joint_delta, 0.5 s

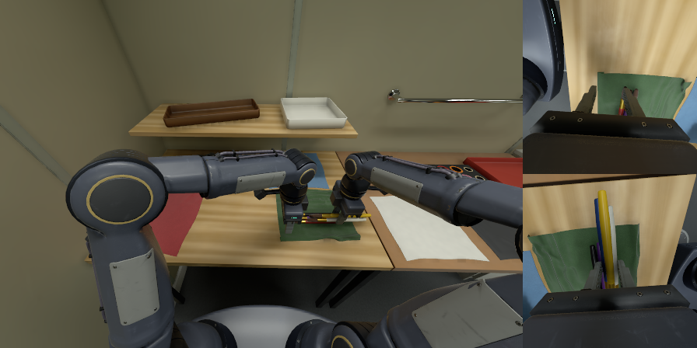R joints -1 9 1 107 -22 67 -79, 396 -261 46, 0 0 -100, -100 0 0, 28. L joints -38 36 15 89 -22 74 -29, 361 -83 70, 0 0 -100, 100 0 0, 49. Torso joints 309. Base. Head 0 42. Camera 56 -1 549, 74 0 -67, 0 -100 0

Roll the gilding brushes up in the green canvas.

R476524514490498500541498 L513459502550505489495500 B500500500 E500500
